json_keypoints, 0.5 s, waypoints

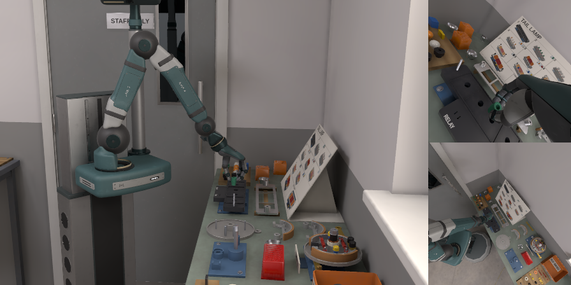R 262 390 76, -1 0 -100, 50 87 0, 14, tips 16 32 124, 24 61 125, 6 62 125. Base. Camera 1552 -785 627, -75 62 -23, 64 77 1
{"arm": {"points": [263.2, 389.6, 195.8, 253.6, 375.0, 75.9, 270.7, 404.6, 75.7], "thumb": [15.5, 32.2, 124.2], "index": [23.7, 61.1, 124.8], "middle": [6.4, 61.7, 125.4]}, "base": [0.0, 0.0, 0.000]}

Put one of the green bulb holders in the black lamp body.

{"arm": {"points": [285.2, 379.4, 176.1, 279.4, 370.5, 56.2, 290.5, 387.7, 56.1], "thumb": [16.3, 42.8, 121.3], "index": [22.9, 56.4, 123.3], "middle": [6.2, 55.9, 123.3]}, "base": [-0.1, 0.0, -0.001]}
